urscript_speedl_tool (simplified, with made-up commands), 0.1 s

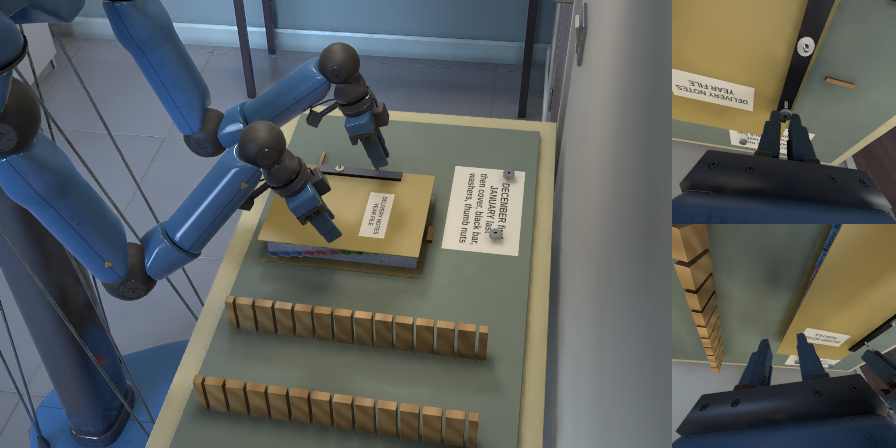R -74 1056 1139, 41 91 12, -28 0 96, 36. L 23 1096 1372, 30 95 -4, 14 -1 99, 15. Base. Camera 1214, -4 68 73, 100 6 0

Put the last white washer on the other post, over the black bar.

right: speedl(in_tool([0.000, 0.000, 0.000, 0.00, 0.00, 0.00]), a=5)
right: rq_move(157)
left: speedl(in_tool([0.003, 0.002, 0.015, 0.00, 0.00, 0.00]), a=5)
left: rq_move(255)
set_base([0.000, 0.000, 0.00])
